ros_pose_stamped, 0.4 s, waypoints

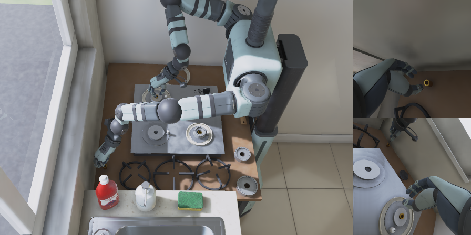R 407 -40 165, 0 1 -100, 98 18 0, 14, tips 12 26 105, 20 52 105, 5 53 106, -8 34 55. L 635 252 68, -1 1 -100, -72 -70 0, 27, tips 13 -19 104, 20 -59 105, 5 -59 105, -8 -34 55. Base. Camera 432 984 1429, -7 -58 -81, -100 3 6
right_pose: {position: {x: 0.4069, y: -0.0401, z: 0.1646}, orientation: {x: -0.641, y: -0.768, z: -0.003, w: 0.006}}
right_gripper: {position: 0.0141}
right_thumb: {thumb_x: 0.0124, thumb_y: 0.0260, thumb_z: 0.1047}
right_index: {index_x: 0.0202, index_y: 0.0523, index_z: 0.1054}
right_middle: {middle_x: 0.0048, middle_y: 0.0531, middle_z: 0.1055}
right_ring: {ring_x: -0.0082, ring_y: 0.0335, ring_z: 0.0555}
left_pose: {position: {x: 0.6352, y: 0.2521, z: 0.0678}, orientation: {x: -0.921, y: 0.389, z: 0.007, w: 0.001}}
left_gripper: {position: 0.0272}
left_thumb: {thumb_x: 0.0128, thumb_y: -0.0195, thumb_z: 0.1044}
left_index: {index_x: 0.0200, index_y: -0.0593, index_z: 0.1052}
left_middle: {middle_x: 0.0051, middle_y: -0.0593, middle_z: 0.1052}
left_ring: {ring_x: -0.0081, ring_y: -0.0338, ring_z: 0.0554}
base: {forward: 0.0000, left: 0.0000, turn_left: 0.000}

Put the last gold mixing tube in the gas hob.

right_pose: {position: {x: 0.4064, y: -0.0396, z: 0.1648}, orientation: {x: -0.641, y: -0.768, z: -0.002, w: 0.006}}
right_gripper: {position: 0.0145}
right_thumb: {thumb_x: 0.0125, thumb_y: 0.0258, thumb_z: 0.1048}
right_index: {index_x: 0.0202, index_y: 0.0524, index_z: 0.1053}
right_middle: {middle_x: 0.0048, middle_y: 0.0536, middle_z: 0.1060}
right_ring: {ring_x: -0.0082, ring_y: 0.0338, ring_z: 0.0553}
left_pose: {position: {x: 0.6334, y: 0.2507, z: 0.0198}, orientation: {x: -0.924, y: 0.382, z: 0.002, w: 0.001}}
left_gripper: {position: 0.0278}
left_thumb: {thumb_x: 0.0130, thumb_y: -0.0192, thumb_z: 0.1044}
left_index: {index_x: 0.0200, index_y: -0.0597, index_z: 0.1053}
left_middle: {middle_x: 0.0059, middle_y: -0.0600, middle_z: 0.1052}
left_ring: {ring_x: -0.0081, ring_y: -0.0338, ring_z: 0.0546}
